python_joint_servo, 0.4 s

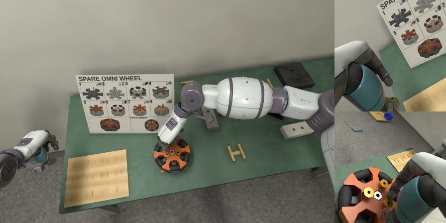R joints 125 33 -92 95 121 -62 -54, 695 45 886, -1 4 -100, -31 95 4, 10, tips 21 37 153, 24 79 155, 9 56 87. L joints 150 73 -110 97 91 -56 12, 781 469 990, 0 0 -100, -97 24 0, 14, tips 21 -34 153, 23 -82 155, 8 -54 93. Torso joints 316. Base. Camera 396 148 1687, 48 -16 -86, -36 -93 -3
right.servo_j([2.175, 0.570, -1.611, 1.654, 2.104, -1.079, -0.948])
right.gripper.move(0.010)
right.move_thumb(0.021, 0.037, 0.153)
right.move_index(0.024, 0.079, 0.155)
right.move_middle(0.009, 0.056, 0.087)
left.servo_j([2.610, 1.274, -1.923, 1.699, 1.585, -0.983, 0.201])
left.gripper.move(0.014)
left.move_thumb(0.021, -0.034, 0.153)
left.move_index(0.023, -0.082, 0.155)
left.move_middle(0.008, -0.054, 0.093)
torso.move(0.316)
base.move(0.000, 0.000, 0.000)

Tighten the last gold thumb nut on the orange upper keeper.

right.gripper.move(0.001)
right.move_thumb(0.004, 0.044, 0.153)
right.move_index(0.040, 0.072, 0.155)
left.move_index(0.023, -0.082, 0.154)
